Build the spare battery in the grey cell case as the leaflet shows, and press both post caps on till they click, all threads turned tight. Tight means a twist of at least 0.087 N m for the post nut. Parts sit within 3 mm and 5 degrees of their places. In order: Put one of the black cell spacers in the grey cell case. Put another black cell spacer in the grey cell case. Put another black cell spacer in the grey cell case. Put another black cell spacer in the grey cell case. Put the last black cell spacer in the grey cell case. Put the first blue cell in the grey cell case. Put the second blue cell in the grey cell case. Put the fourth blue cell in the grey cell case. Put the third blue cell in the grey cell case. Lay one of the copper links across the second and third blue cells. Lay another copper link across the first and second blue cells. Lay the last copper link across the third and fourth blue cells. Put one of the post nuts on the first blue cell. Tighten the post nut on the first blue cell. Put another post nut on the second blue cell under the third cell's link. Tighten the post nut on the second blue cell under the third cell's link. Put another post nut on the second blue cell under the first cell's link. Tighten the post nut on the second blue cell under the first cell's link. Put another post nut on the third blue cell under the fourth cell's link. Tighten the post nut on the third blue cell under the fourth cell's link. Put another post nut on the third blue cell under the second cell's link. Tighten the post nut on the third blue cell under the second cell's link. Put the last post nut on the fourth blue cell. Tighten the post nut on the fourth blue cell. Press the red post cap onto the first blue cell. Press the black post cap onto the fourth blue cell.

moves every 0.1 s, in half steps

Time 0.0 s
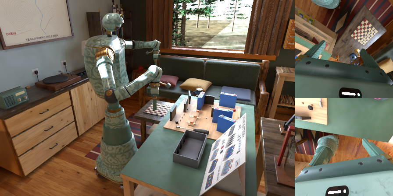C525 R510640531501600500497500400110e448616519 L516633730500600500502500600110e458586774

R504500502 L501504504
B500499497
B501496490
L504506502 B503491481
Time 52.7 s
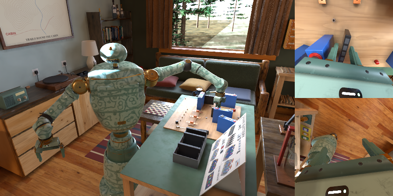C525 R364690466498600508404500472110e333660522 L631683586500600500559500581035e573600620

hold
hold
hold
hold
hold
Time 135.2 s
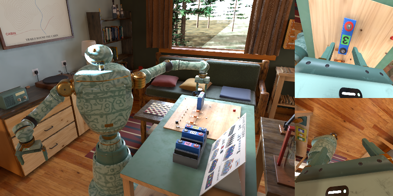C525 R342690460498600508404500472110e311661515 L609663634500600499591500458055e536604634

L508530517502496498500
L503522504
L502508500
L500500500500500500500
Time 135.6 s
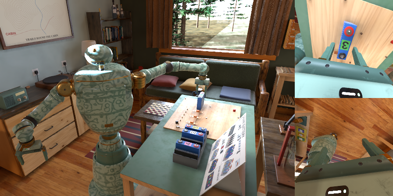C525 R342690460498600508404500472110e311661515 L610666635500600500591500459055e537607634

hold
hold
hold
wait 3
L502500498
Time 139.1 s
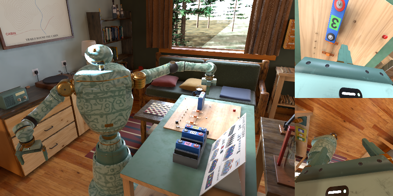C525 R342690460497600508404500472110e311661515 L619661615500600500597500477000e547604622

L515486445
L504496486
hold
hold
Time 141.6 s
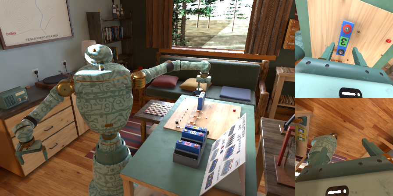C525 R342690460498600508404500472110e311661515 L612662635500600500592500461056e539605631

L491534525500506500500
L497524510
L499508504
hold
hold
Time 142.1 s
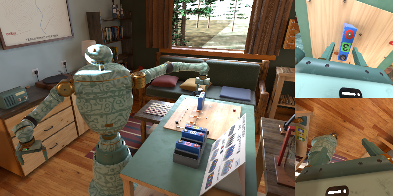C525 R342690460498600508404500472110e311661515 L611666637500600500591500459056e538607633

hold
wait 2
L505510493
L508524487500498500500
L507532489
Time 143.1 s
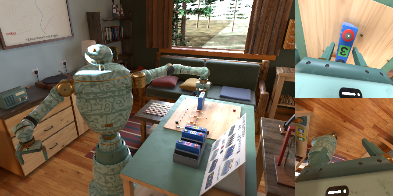C525 R342690460498600508404500472110e311661515 L612675635500600500592500460056e540611631

hold
hold
L498500502500500500460
L500500502500500500460
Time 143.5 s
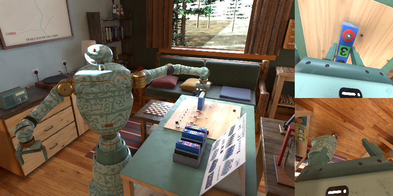C525 R342690460498600508404500472110e311661515 L612675635500600500592500460035e540611631

L500500500500500500460
L500500500500500500490
L500500500500500500490
L500500500500500500490
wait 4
L500474498
L503452492500498500500
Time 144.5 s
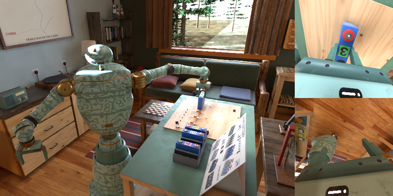C525 R343690460497600508404500472110e311661515 L613673634500600500592500460035e540611631

L509440477500494500500
L516438458500488500500
L528448427500480500500
L537460404500474498500
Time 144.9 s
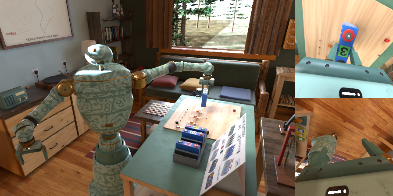C525 R342690460497600508404500472110e311661515 L617662623499600500596501471035e543605626

L539466386500472498500
L533466381500472500500
L528466379498470500500
L524466380498470500500
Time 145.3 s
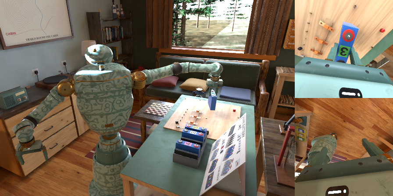C525 R343690460497600508404500472110e311661515 L624657598500600501600501493035e552604613

L517466381498470498500
L512466377498470498500
L504466375498470500500
L496468376496470499500
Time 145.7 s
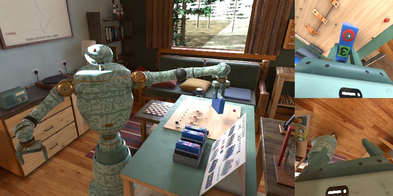C525 R342690460497600508404500472110e311661515 L626652573499600502599501515035e558610596

L488468375496470499500e512526421
L479466380496470499500e507504426
L469462381498470500500e503500430
L461466382498470500500
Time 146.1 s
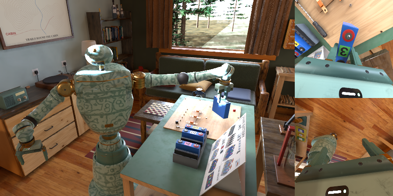C525 R343690460497600508404500472110e311661515 L622646547499600501593501537035e560613580

L453466383498470498500
L444466390498470500500
L433466393498470500500
L426468398498472500500e496482471
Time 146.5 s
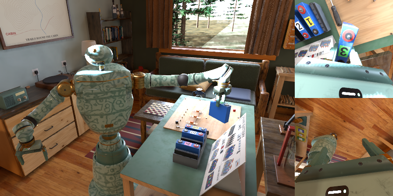C525 R343690459497600508404500472110e310661515 L610641524500600501583500556035e560613570

L420474403498470500500e497478477
L413478408498470502500
L405486411498470502500
L402490415498470502500
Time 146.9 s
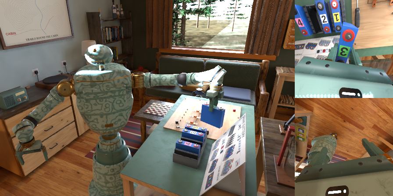C525 R343690459497600508404500472110e311661515 L592638505500600500568500573035e559610565

L397492420500470502500
L395492426500470502500
L394492432500472502500
L399494441498474502500
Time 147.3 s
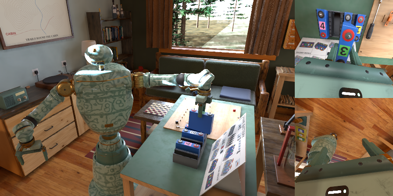C525 R342690459497600508404500472110e311661515 L571638489500600501550499586035e557608558

L417502455498480502500
L443514473500486502500
L468534486500492502500
L484548496500496500500
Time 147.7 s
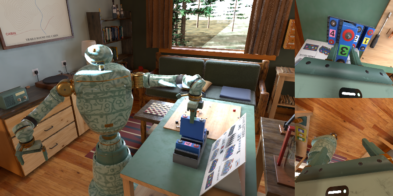C525 R342690459497600508404500472110e311661515 L561644483500600499542501591035e556608554

L496550501e503534506
L498540504
L498522504
hold
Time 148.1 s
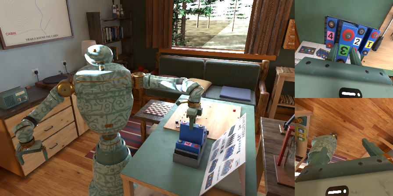C525 R343690459497600508404500472110e310661515 L561653483500600500542500591035e556614555

hold
hold
hold
hold
L498492502
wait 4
L498490504
hold
L498490504
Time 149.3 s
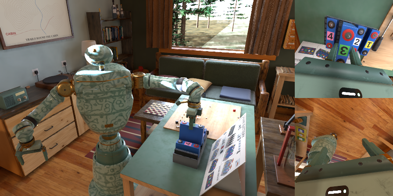C525 R342690459497600508404500472110e311661515 L560653484500600500542500591035e557614555

hold
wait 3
L498492504498500498500
L496496503
L498500504500500498500
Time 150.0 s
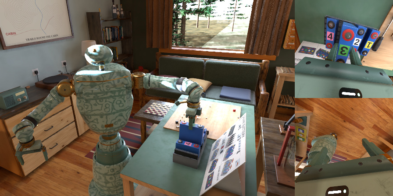C525 R342690459497600508404500472110e311661515 L560653484501600499542500591035e557614556

L498504502
L498504502
L498502502
L500502502
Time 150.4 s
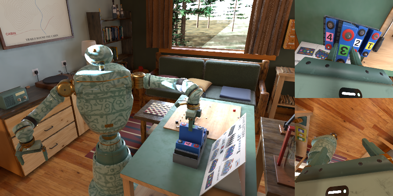C525 R342690459497600508404500472110e311661515 L560656484501600500542500591035e557615556

L500502502
L498502502
L498502502
L498504504
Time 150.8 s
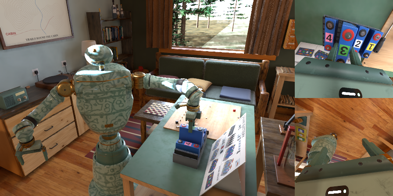C525 R342690459497600508404500472110e311661515 L560658484501600499542500591035e557616556

L499504504
L500502502
L498502502
L498502502
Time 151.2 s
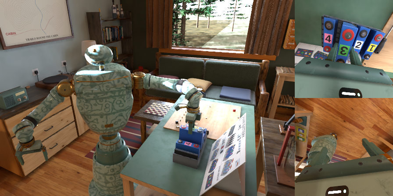C525 R342690459497600508404500472110e311661515 L560661484501600500542500591035e557618556

L498502502
L498502502
L498504502
L498502502
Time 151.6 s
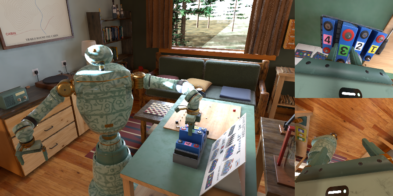C525 R342690459497600508404500472110e311661515 L560663484501600500542500591035e557619556

L500502502
L498502502
L498502502
L498502502
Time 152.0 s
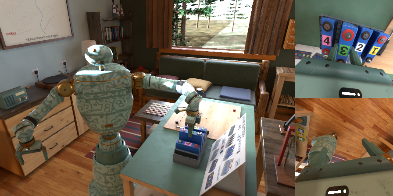C525 R342690459497600508404500472110e311661515 L560665484501600500542500591035e557620557

L500502502
L500504502
L498504502
L498502502
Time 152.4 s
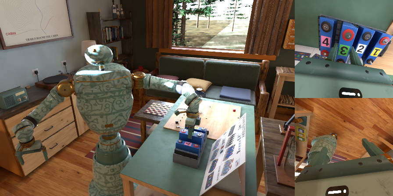C525 R342690459497600508404500472110e310661515 L560668484501600500542500591035e557621557

L498502504
L498502502
L500502502
L498502502
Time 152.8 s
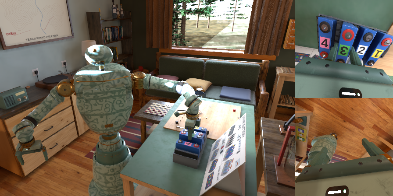C525 R342690459497600508404500472110e310661515 L560670484501600500542500591035e557621557

L498502502
L498502502
L500502502
L500504502
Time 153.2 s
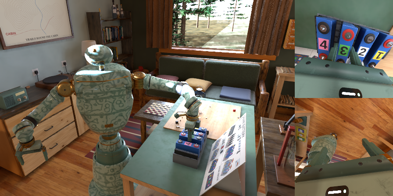C525 R342690459497600508404500472110e311661515 L560673484501600500542500591035e557622557

L498502502
L498502502
L498500502
L500500502
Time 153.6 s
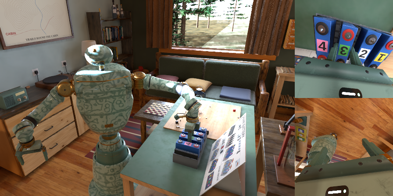C525 R342690459497600508404500472110e311661515 L560675484501600500542500591035e557623557

L500496502
L498496502
hold
hold
R498502500 L498492502
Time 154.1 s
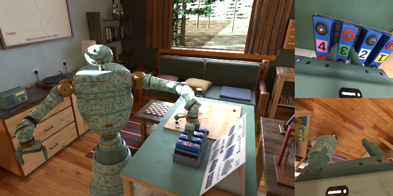C525 R342690459497600508404500472110e311661515 L560675484501600499542500591035e557624557

hold
hold
hold
hold
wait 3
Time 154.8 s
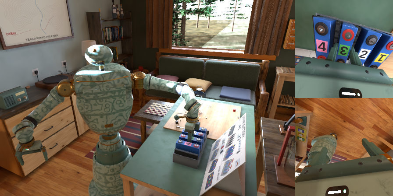C525 R342691459497600508404500472110e311661515 L560675484501600500542500591035e557624557

L498492502500500500510
L498498502500500500507
hold
L502490502
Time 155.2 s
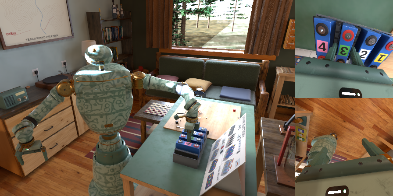C525 R342691459498600508404500472110e311661515 L560675484501600500542500591042e557623557

L502462502
R500498502 L501442506
L502436514500500500497
L510450534
